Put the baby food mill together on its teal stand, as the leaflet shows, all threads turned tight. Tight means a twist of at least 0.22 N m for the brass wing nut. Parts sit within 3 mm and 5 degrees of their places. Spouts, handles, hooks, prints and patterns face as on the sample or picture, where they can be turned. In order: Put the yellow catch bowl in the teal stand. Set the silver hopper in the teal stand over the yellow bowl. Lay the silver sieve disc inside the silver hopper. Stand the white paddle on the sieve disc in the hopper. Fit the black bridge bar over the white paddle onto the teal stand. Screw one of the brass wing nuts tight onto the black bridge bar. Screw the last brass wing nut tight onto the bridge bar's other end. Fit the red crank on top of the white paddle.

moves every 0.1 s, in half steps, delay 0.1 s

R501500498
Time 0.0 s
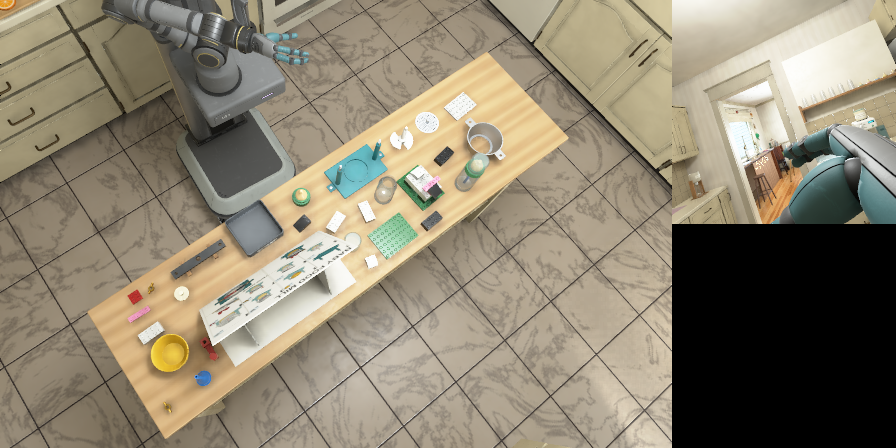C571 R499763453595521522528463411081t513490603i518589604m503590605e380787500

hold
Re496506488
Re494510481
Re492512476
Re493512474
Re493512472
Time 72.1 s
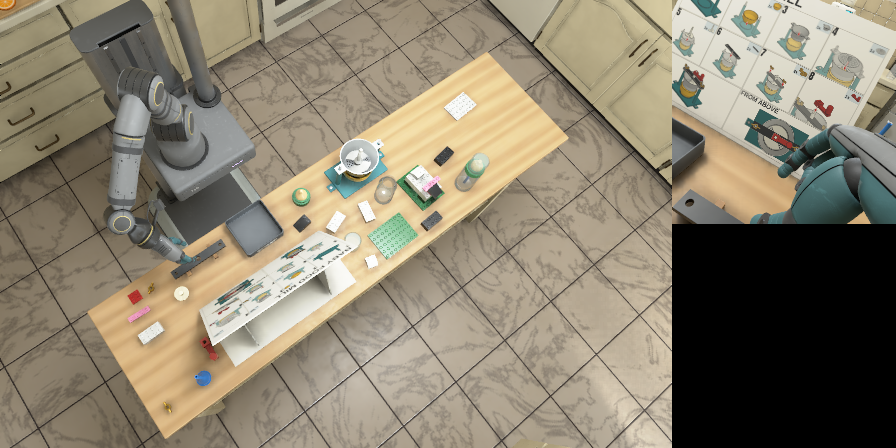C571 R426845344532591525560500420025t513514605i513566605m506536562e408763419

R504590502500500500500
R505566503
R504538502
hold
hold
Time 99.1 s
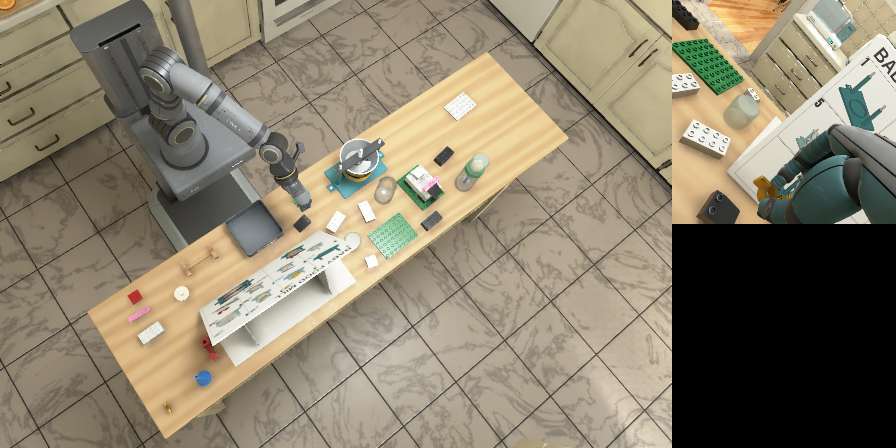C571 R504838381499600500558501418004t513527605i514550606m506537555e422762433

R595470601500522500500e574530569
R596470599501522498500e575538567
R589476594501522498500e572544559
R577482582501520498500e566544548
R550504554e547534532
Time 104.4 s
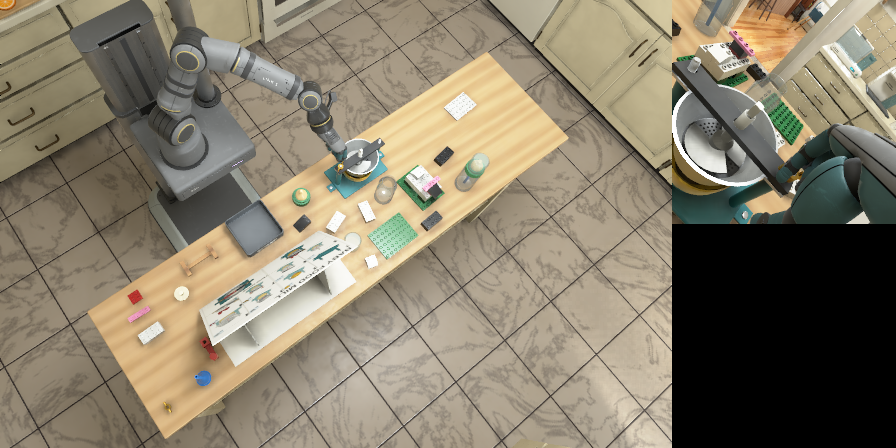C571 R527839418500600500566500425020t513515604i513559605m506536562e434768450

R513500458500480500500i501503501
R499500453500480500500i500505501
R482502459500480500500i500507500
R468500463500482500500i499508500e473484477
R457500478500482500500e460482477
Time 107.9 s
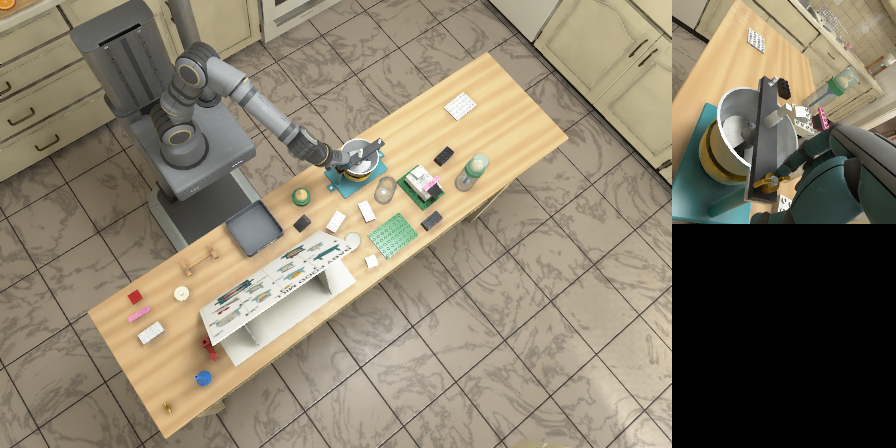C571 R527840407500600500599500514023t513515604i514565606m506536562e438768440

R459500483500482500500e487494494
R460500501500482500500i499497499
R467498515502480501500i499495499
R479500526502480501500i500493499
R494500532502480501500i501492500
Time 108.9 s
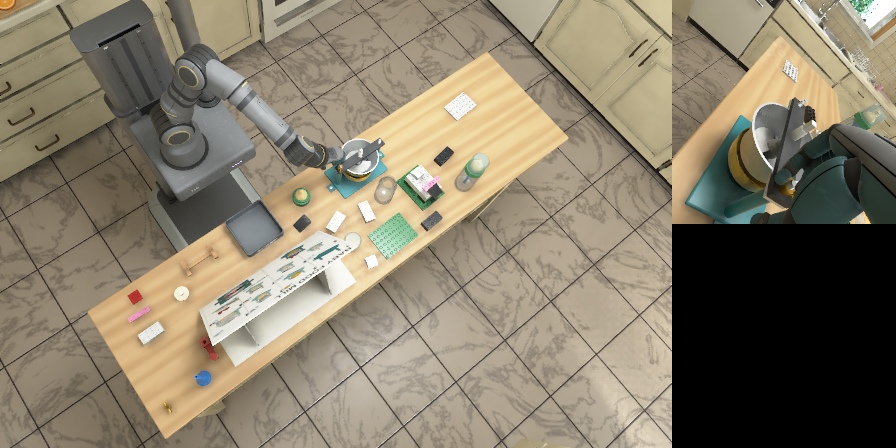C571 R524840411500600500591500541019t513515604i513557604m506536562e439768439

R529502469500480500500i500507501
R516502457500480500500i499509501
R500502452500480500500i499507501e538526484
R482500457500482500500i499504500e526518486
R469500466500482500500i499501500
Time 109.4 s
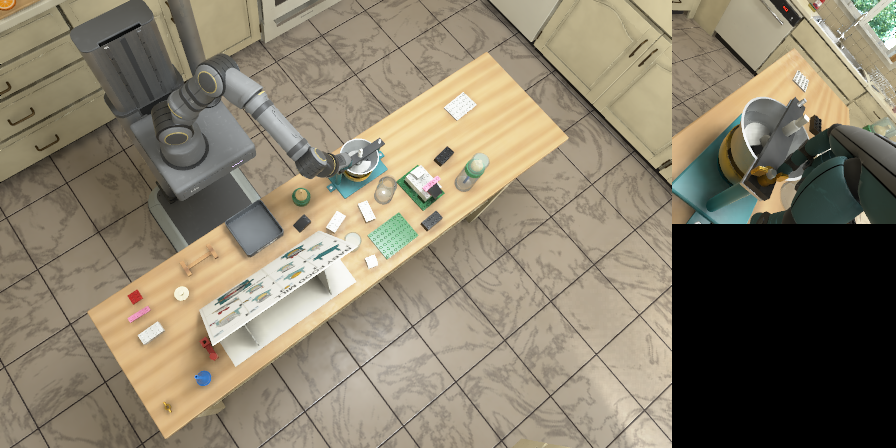C571 R528840405500600500584500554024t513515604i513567606m506536562e449774437

R463500481500482500500i499498500
R460500495500482500500i499495500
R468500512500482500500i500493500
R478498523502482501500i501491500
R490486526501484503500i502491500
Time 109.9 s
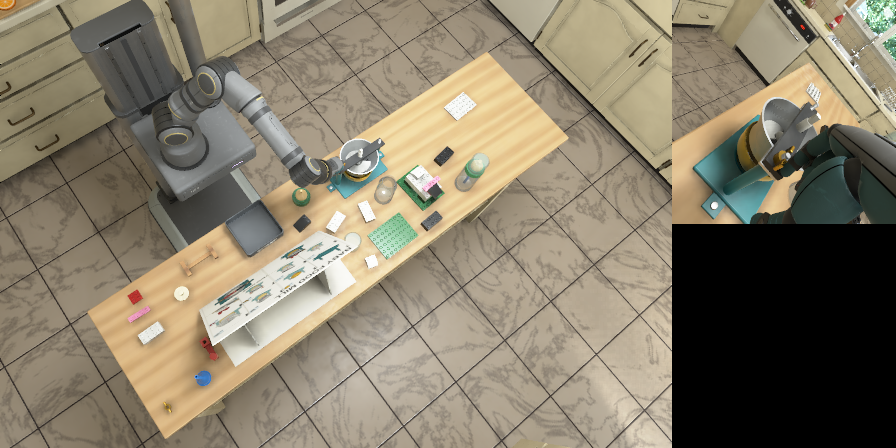C571 R522840403501600500577499564025t513515604i511568605m506536562e449774436

R505472522t500502500i502496500
R524474520t500504500i501496500
R540482523t500504500i501497500
R545494521t500504500i500498500
R541498517t500502500i499500500
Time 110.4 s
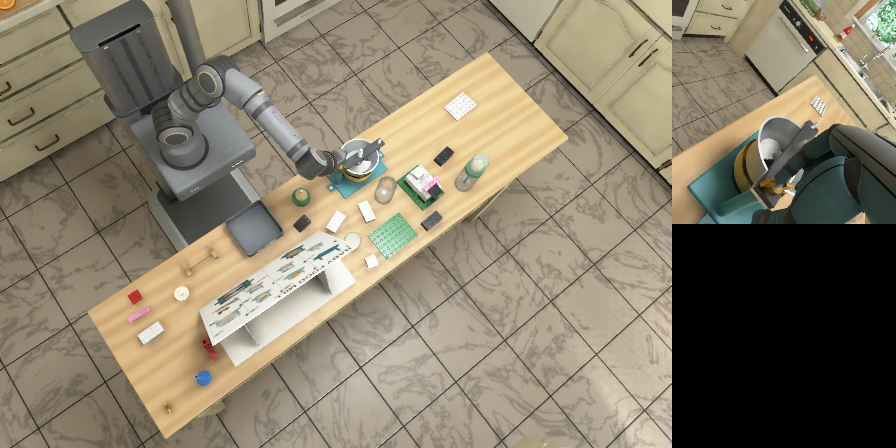C571 R526836408500600500573500569016t513518605i513557605m506536562e450774437

R524498509t500504499i500496499
R511498505t500502500i500499500
Rt500502500i501498500
Rt500505499i501495499m500500498
Rt500501500i500499500m500500501
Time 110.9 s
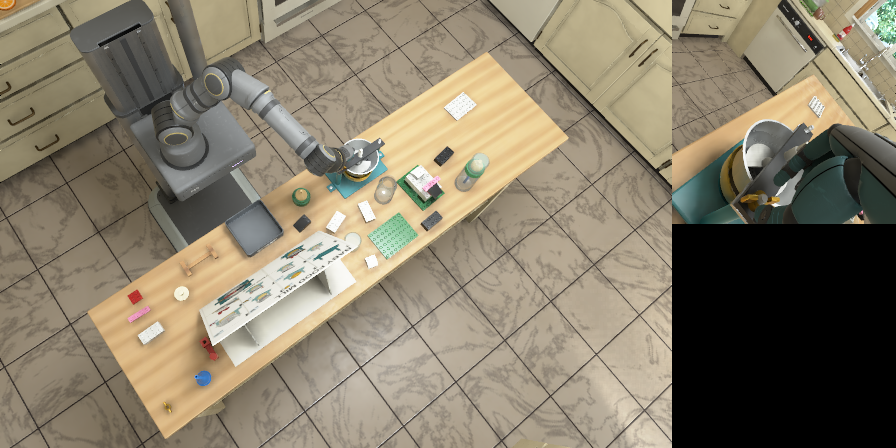C571 R530836410500600500573500568012t513522604i513555605m506536562e453777437

Rt499500500i499502500
R499502497501504498500i499504501
R499510497501508498500
R499516497500512500500
R497522497
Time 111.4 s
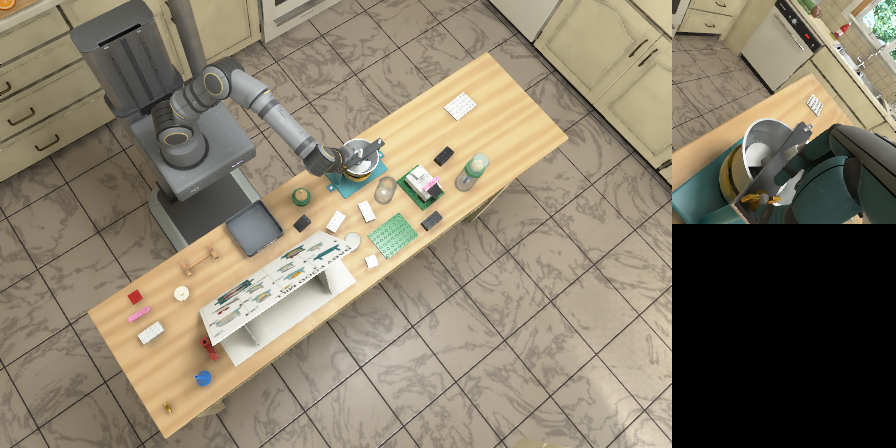C571 R530837410501600500575500567011t513523604i513557605m506536563e453777438

R499520497500516500500t500502500i500497500
R498514499500534500500t501511498i502488497m500500498
R498506499500560500500t500502500i500497499m499500500
R498500499500584500500t501510497i501490497m500500498e448468542
R498500499500600500500m500500497
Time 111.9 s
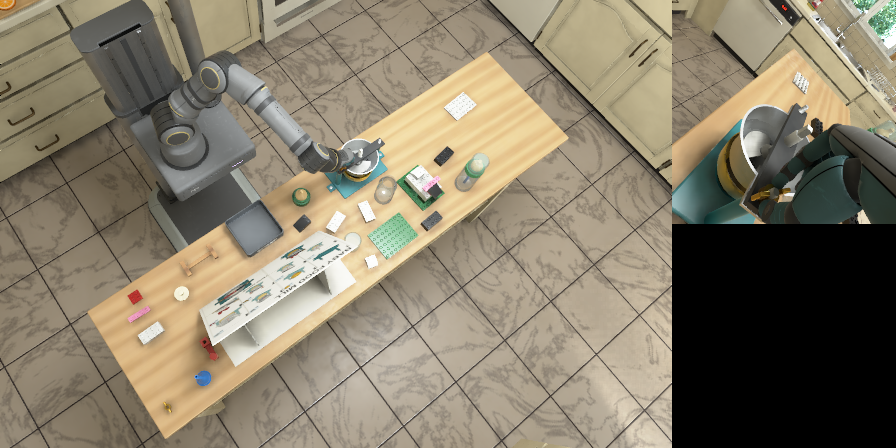C571 R530841409500600500588500547006t512526604i513552604m505536562e450775441

R498500499500610500500t502512497i501490497
R499500497500612500500t503508498i501493498m500500497
R499500497500612500500t504505499i501496499m500500497
R499498497501612498500t504504499i501497499
R499498497499614497500t504503499i500498499m500500497
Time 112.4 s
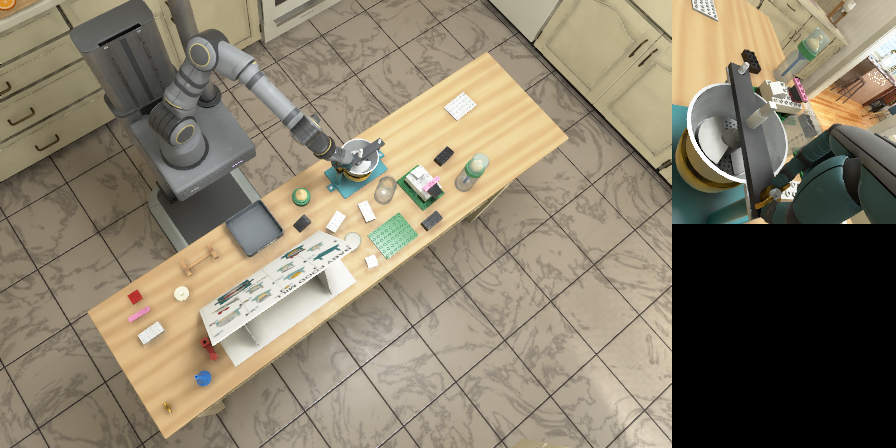C571 R530841410499600500596501471004t510527604i514551605m506537557e442774456

R499498497499612497500t505503500
R499498497498610499500t506503500m500501499
R499498497500604500500t505505499i500495499e553618547
R499498497500596500500t505506499m500501499
R497498497500584500500t506505499e545560494
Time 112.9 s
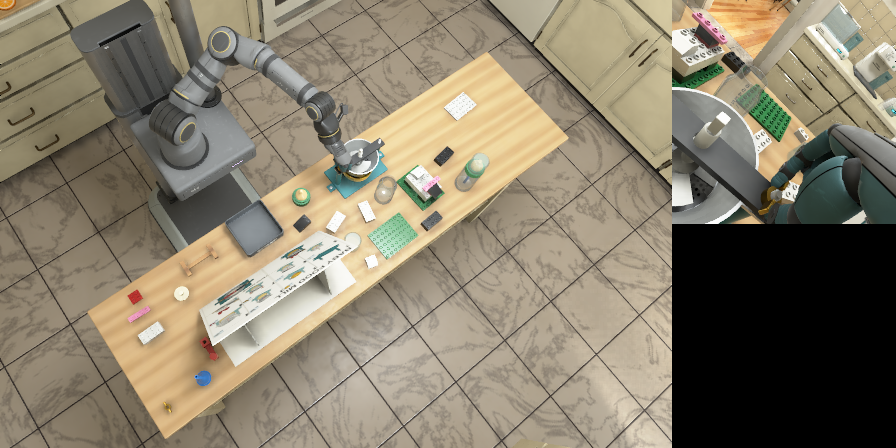C571 R530841410500600500548500412005t506527603i515551605m506537555e450796476

R495500496500570500500t508503500i499497499e533528482
R495500497500552500500t508500501i498498499m500500501
Rt509499502i498500500m500499502
Rt509498502m500499503
Ri497501500m500499503
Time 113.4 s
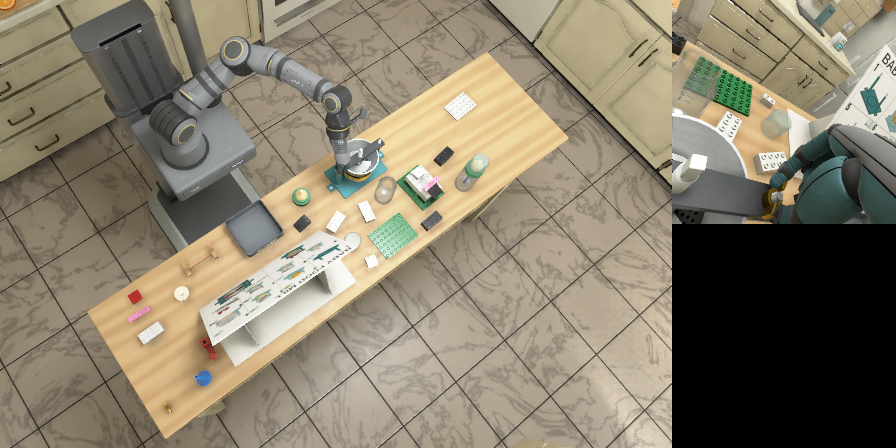C571 R531840410501600499511499401002t502529602i515550605m506537556e457804474

Rm500500503
Ri498500500
R498498499500500500500m500500502
hold
hold
Rm500500501
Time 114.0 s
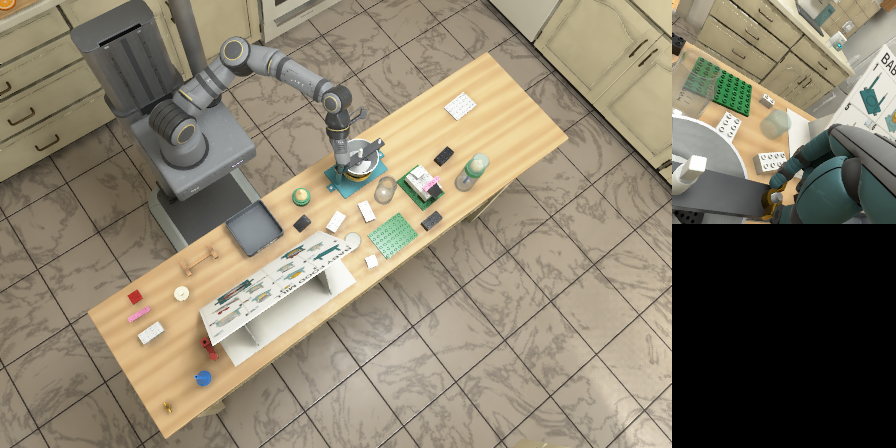C571 R531840410501600499511499401002t502529603i515550605m505537560e457804474

R498498499500500500500
hold
hold
hold
R498498499500500500500
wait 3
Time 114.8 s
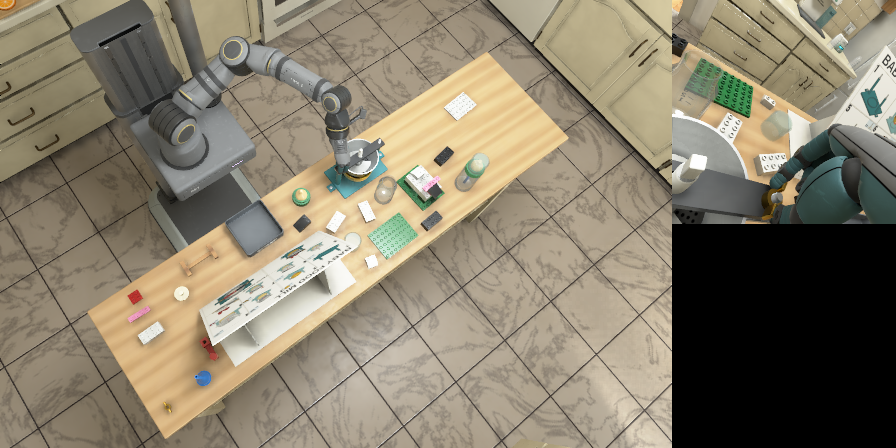C571 R531840410501600499512499401002t502529603i515550605m505537560e457804474

hold
R496498498501498503500t509499501
R494498499501488503500t509496501i498503500m500500501
R494498499501474503500t508493501i498507500m500500502
R494494499500464500500t508492502i498508501
R494480499500460500500t509491502i498509501
R495462497500464500500t511492502i498509501
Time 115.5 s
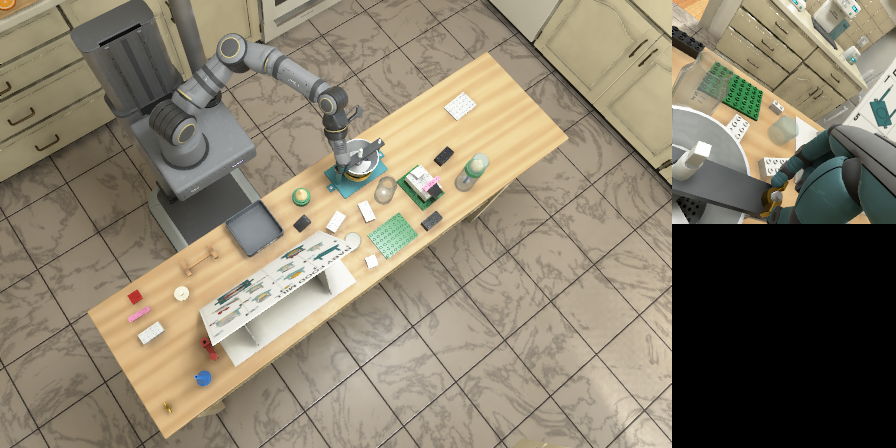C571 R531840410500600500525500403007t505525603i515553605m505536562e454801475

R497436497500472500500t510495501i497507500
R497420497500484500500t507498500
R501420498500492500500t500501500i500499500
R499432497t497502500i501497500
R499458497
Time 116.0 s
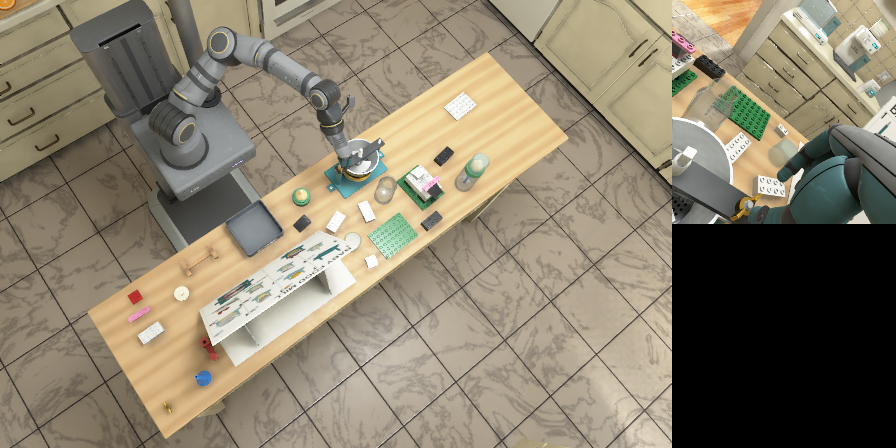C571 R530828410501600500542500409019t516518605i512562606m506537562e450793473

hold
R499494497
hold
hold
B500497500
B500488500
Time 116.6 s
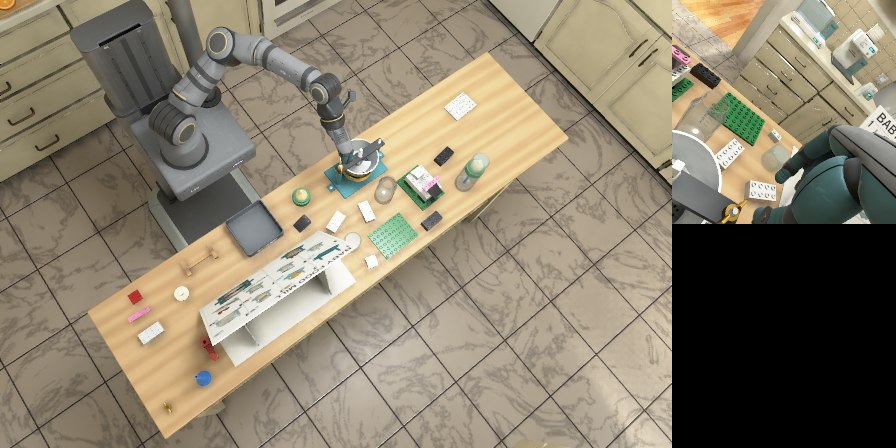C571 R530823410500600500542500409016t513520605i513559606m506537562e450791472

B500475500
B500461500
B501449500
B501440500
B501435500
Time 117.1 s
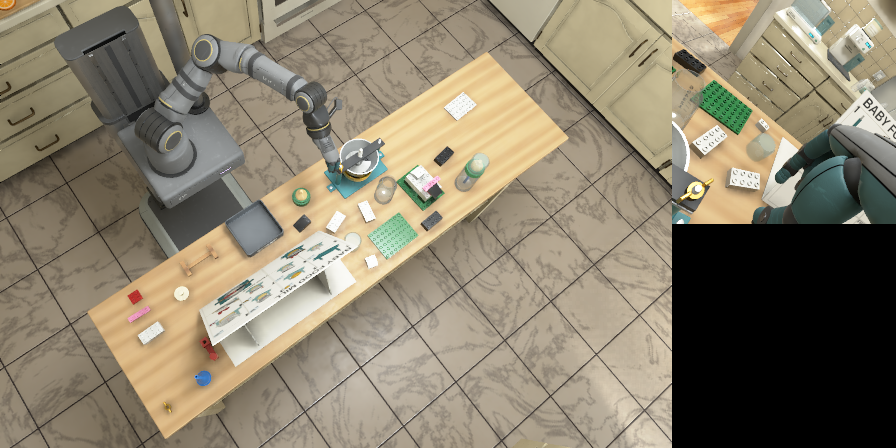C571 R519823401500600500542500409016t513520605i513559606m506537562e439791463

B500433500
B500433500
B500437500
B501443500
B501453500
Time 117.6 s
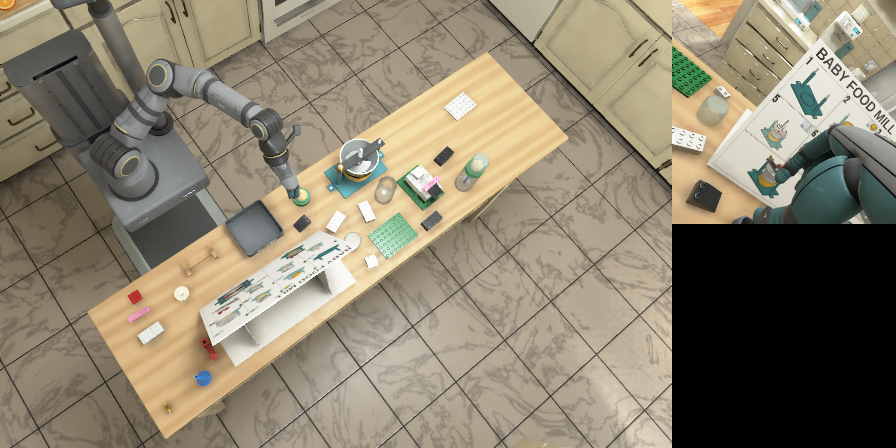C571 R492823381500600500542500409016t513520605i513559606m506537562e412791443

B501465500
B500479500
hold
hold
hold
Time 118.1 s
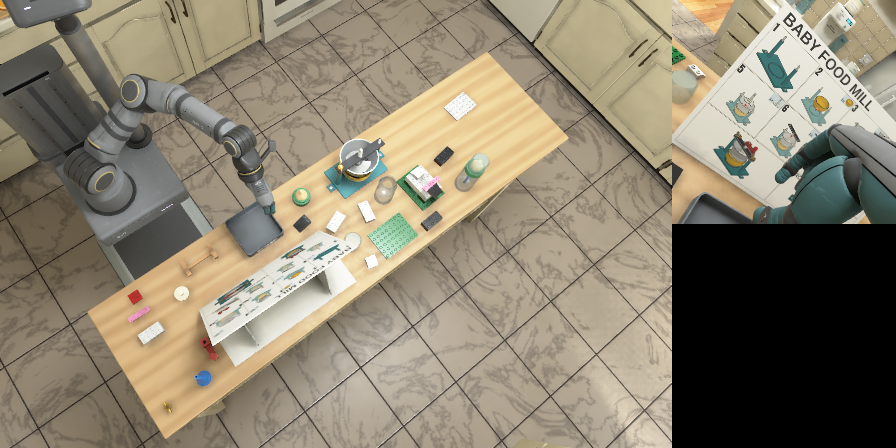C571 R479823372501600500542500409016t513520605i513559606m506537562e400791434

hold
hold
hold
R497490497501500498500
R495470491502502492500
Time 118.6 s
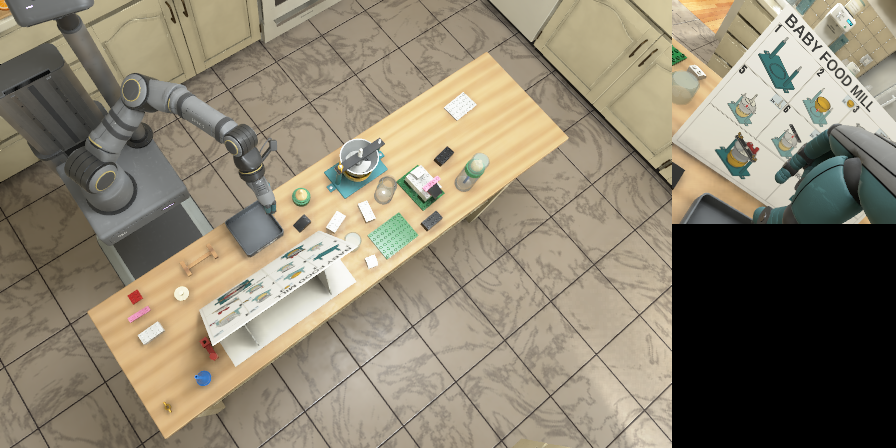C571 R480823372500600500542500409016t513520605i513559606m506537562e400791434

R490440484503504484500
R481410474505508476500e469456486
R469384462508512468500e455440477
R454366446511516461500e443428465
R438358425516520457500e435424455
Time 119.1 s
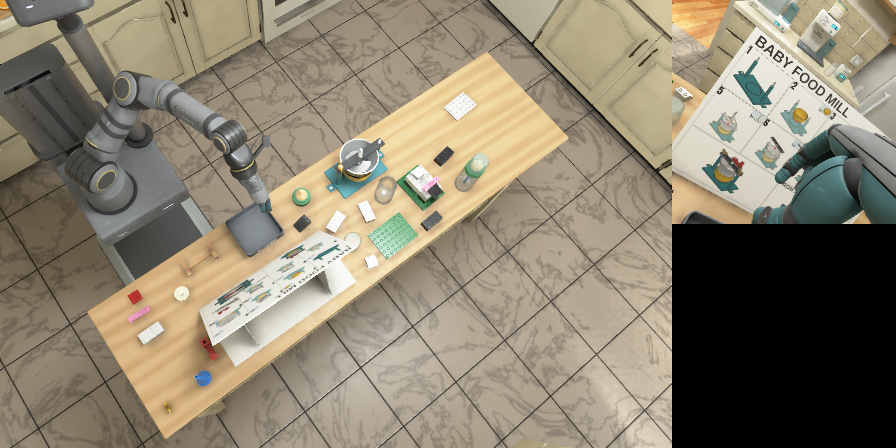C571 R478810369512599502539497408016t513520605i513559606m506537562e395785432

R419362399522524453500e426420440
R402376374528530453500e420422424
R385402348532534455500e416426409
R370424319531542457500e411436396
R354454290526552462500e413448383
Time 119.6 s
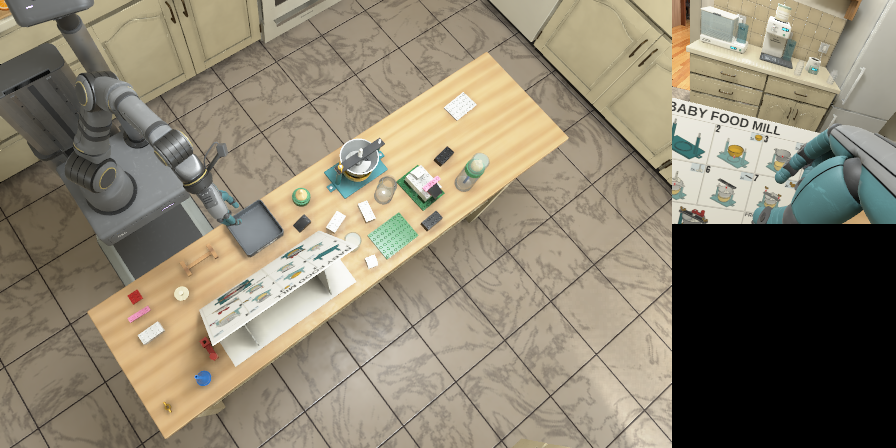C571 R462782349545589512521502402016t513520605i513559606m506537562e380769419

R343490263520564470500e420462371
R343540252516570483500e437480363
R355592255512570497500
R372638274509566509500e486512364
R391664301506558520500e507524374
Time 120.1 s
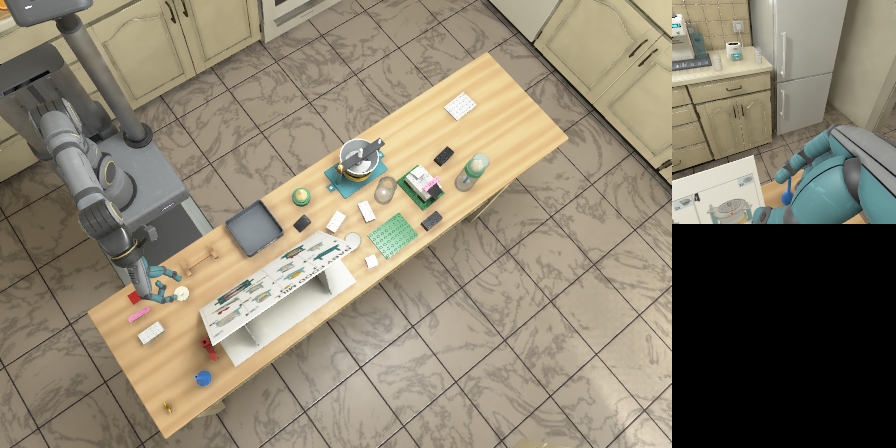C571 R431782301565576500480517404016t513520605i513559606m506537562e365761392

R409672335502548529500e527532389
R427666367497536536500e540536404
R441646398494526537500e544536423
R455620425491518533500e545534441
R468592446491512529500
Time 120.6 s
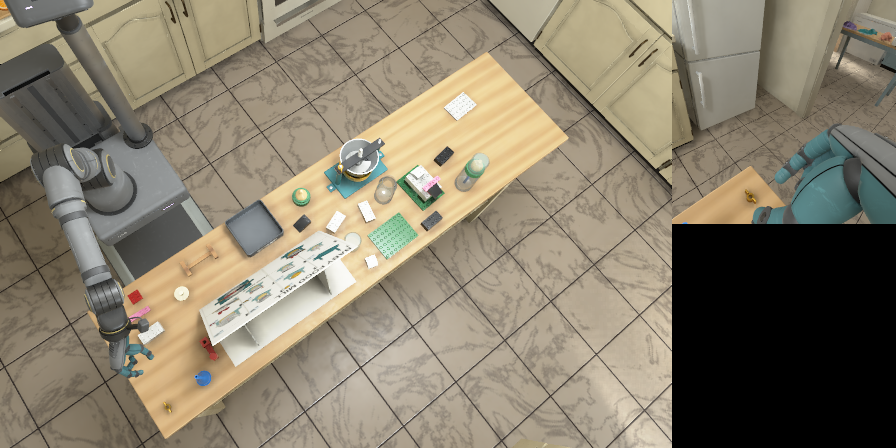C571 R412816266546587483447512416016t513520605i513559606m506537562e369767369

R479562464492508523500
R488536479
hold
hold
hold
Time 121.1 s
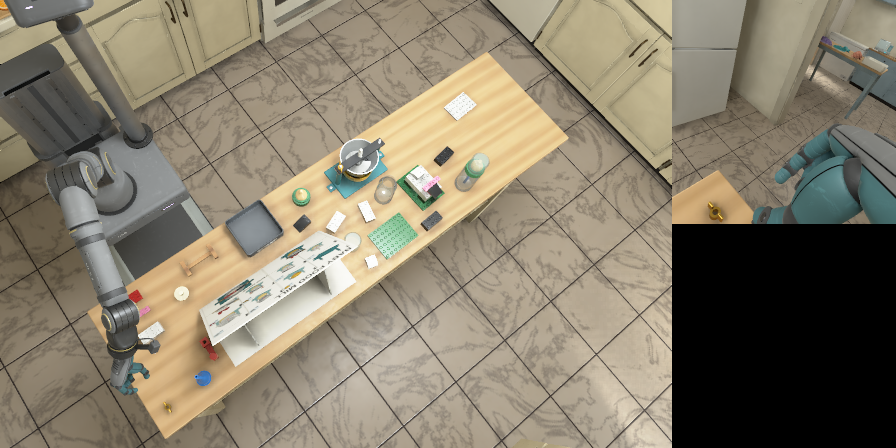C571 R407830258532592477441500419016t513520605i513559606m506537562e375772362

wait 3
R502500501
hold
hold
R500498500
hold
hold
R502520490
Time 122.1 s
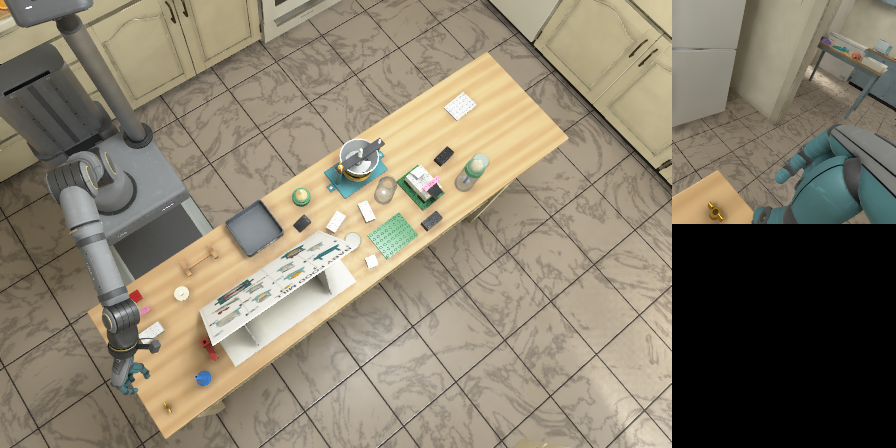C571 R407830259532592477441500419016t513520605i513559606m506537562e375772363

R507542479
R514570465
R520588456499498502500
R521600450
R522604448
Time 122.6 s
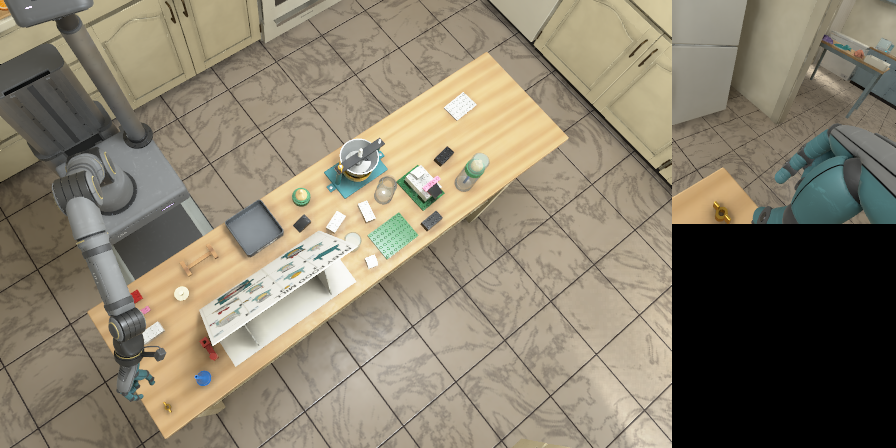C571 R409839254532592477441500419016t513520605i513559606m506537562e378776357

R521598455
R517588464
R511570476
R507552485
R505530494
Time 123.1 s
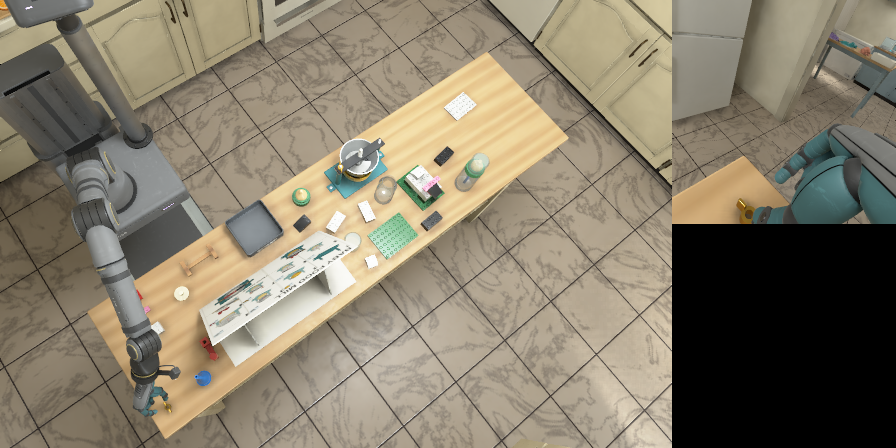C571 R413859245531592477442500419016t513520605i513559606m506537562e384790347

R501514498
hold
hold
hold
R503514499
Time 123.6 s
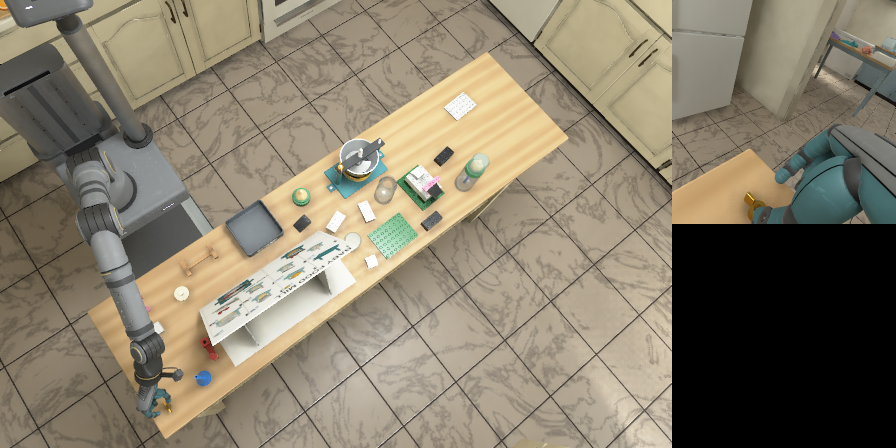C571 R413863244531592477442499419016t513520605i513559606m506537562e385792346

R505530498t500503500i500496500
R507540499501500498500t500505500i500494500
R505538498i500494500
R503526499t499505500i500494500
Rt499505500i500494500
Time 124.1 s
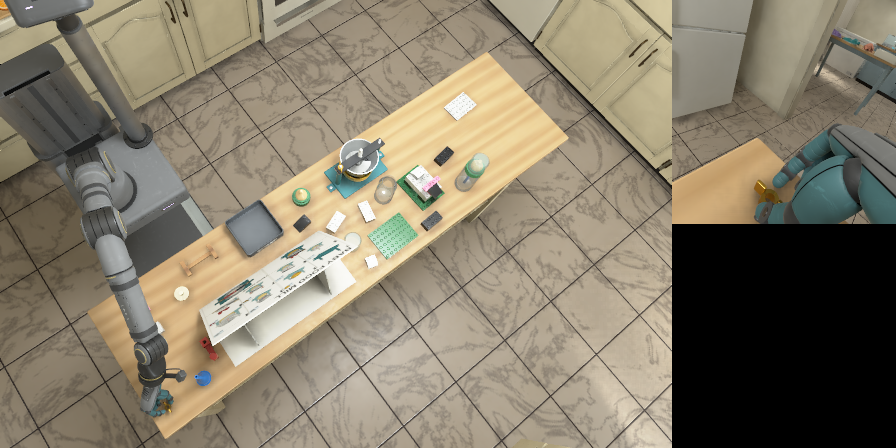C571 R414869244532592477442500419009t513524605i513554606m506537562e386795345

Rt500505500i501493500
Rt500501499i500497499
Rt500505498i501493497m500500499
Rt500508497i501492497m500500497
Rt501509498
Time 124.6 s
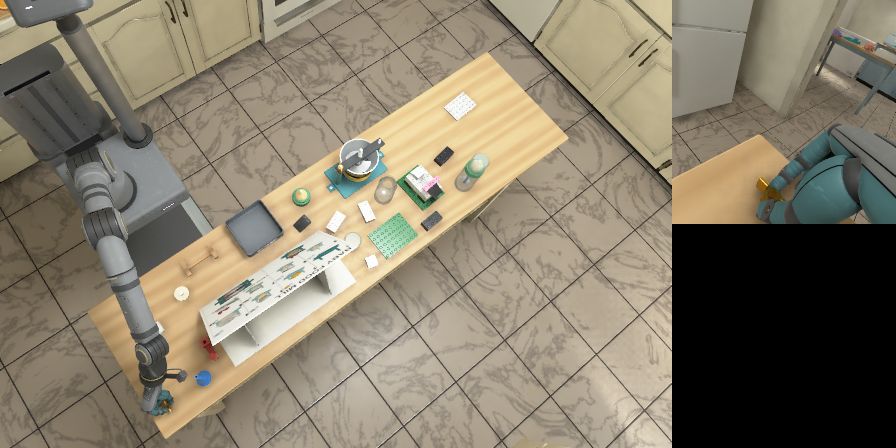C571 R414870244532592477442500419005t513526605i513549605m506537562e387796344

R498496499m500500497
R499474502500498500500t501507498m500500497
R501448507500496500500t501507498
R508420521500490500500
R513402534500484500500m500500497
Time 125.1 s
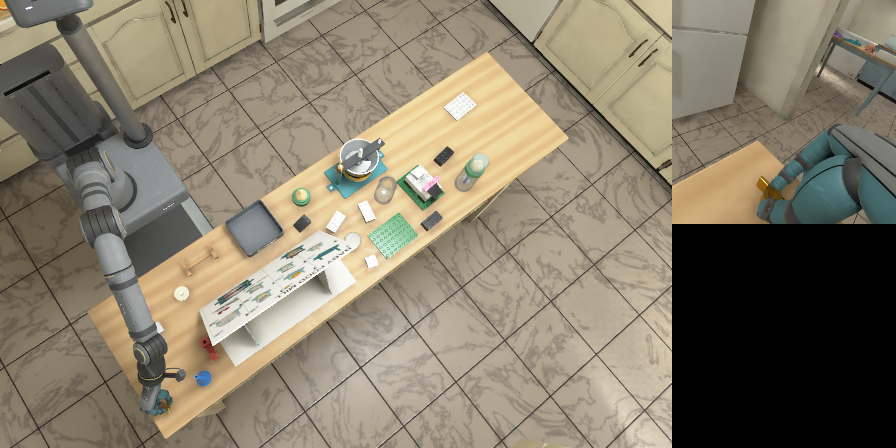C571 R415865245532592478443500418004t513526604i513550606m506537558e386794345

R519390550500476500500
R522382563500472500500
R526384573502470501500
R528388583502470501500
R530400593502468501500
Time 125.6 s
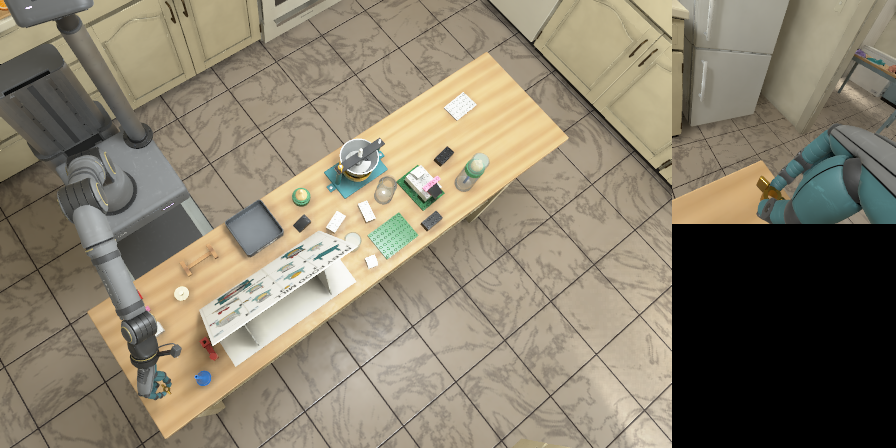C571 R419843257535592483458500409004t513526604i513550606m506537555e379779355

R535410602500468500500
R537424612500466500500
R538438619500468500500
R536456618503470499500
R534470613503474499500
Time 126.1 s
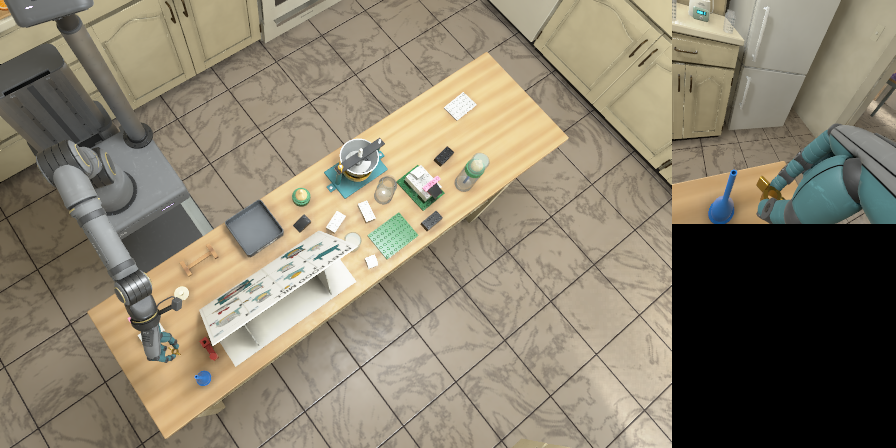C571 R426826279538592491480499402004t513526604i513550606m506537555e371766372

R528484592503478499500
R521492569502484501500
R513498539502490501500
hold
hold
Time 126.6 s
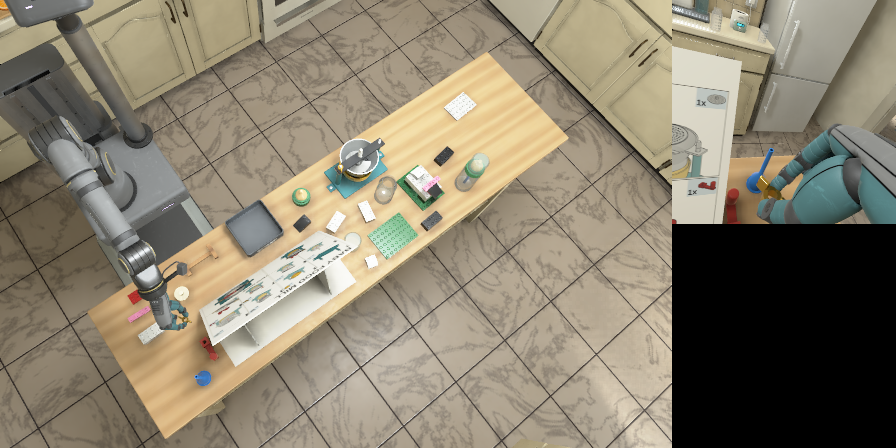C571 R431823296539592497493500400004t513526604i513550606m506537555e367762384

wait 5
R499500497
hold
hold
B500503500
B500510500
B500521500
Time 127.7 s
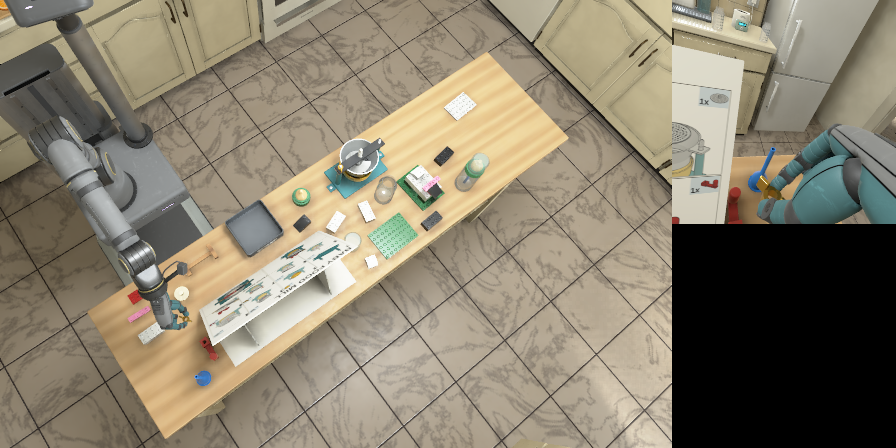C571 R431823296539592498493500400004t513526604i513550606m506537555e367762384

B500532500
B499543500
B499552500
B499559500
B500565500
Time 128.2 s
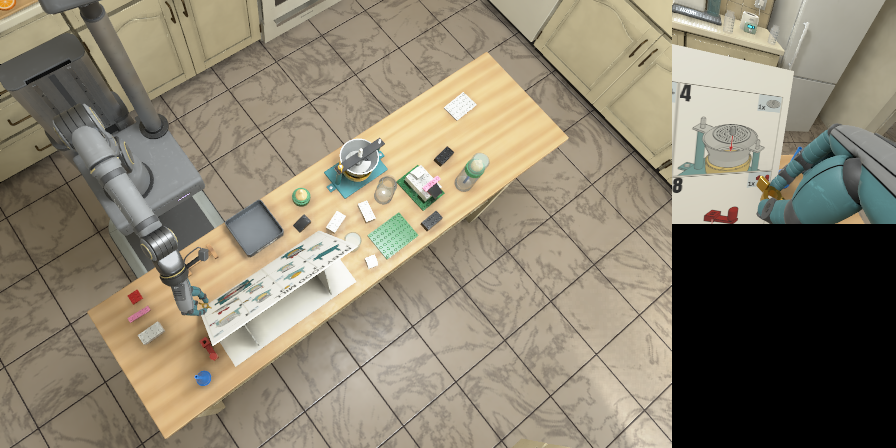C571 R445823306539592498493500400004t513526604i513550606m506537555e381762395

B500570499
B499572499
B499572500
B499570500
B500567500
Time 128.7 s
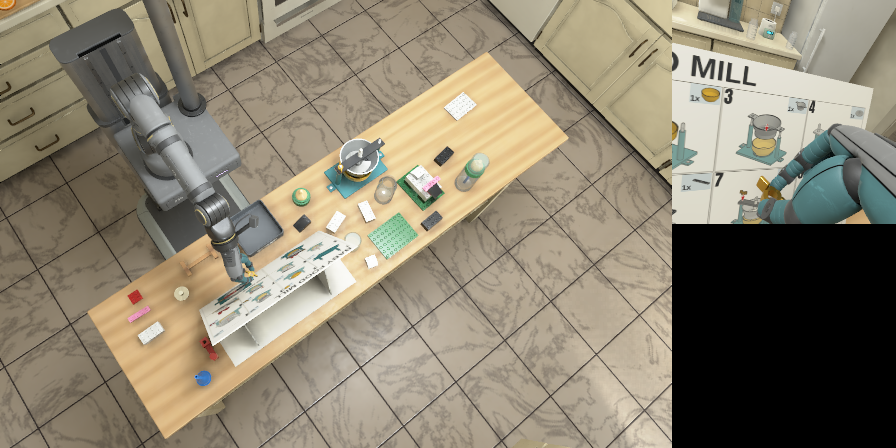C571 R473823327539592498493500400004t513526604i513550606m506537555e409762415

B499561500
B499554500
B499545499
B500535499
B500524500
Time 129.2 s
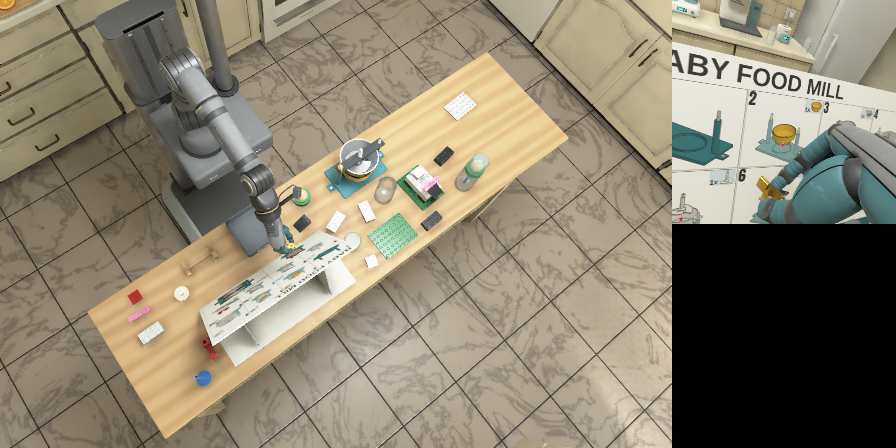C571 R497823345539592497493500400004t513526604i513550606m506537555e432762433

B500513500
hold
hold
hold
hold
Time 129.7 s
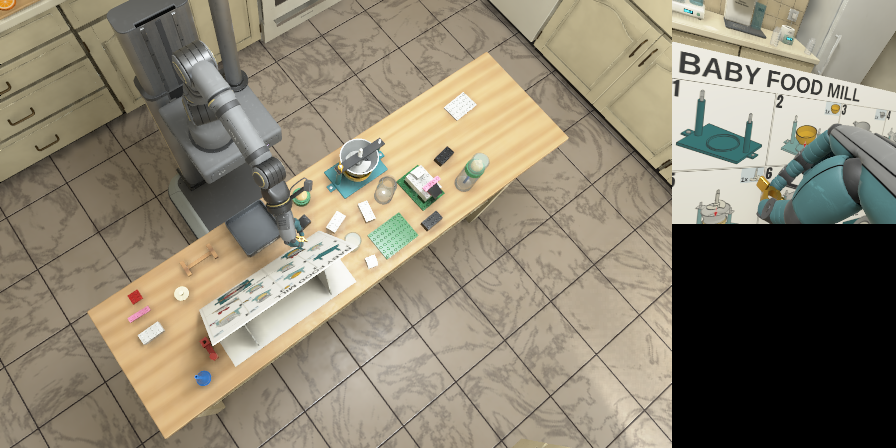C571 R502823348539592497493500400004t513526604i513550606m506537555e438762437

hold
hold
R503500503
R517500521500494500500
R537502543500488500500
R560504571500480500500
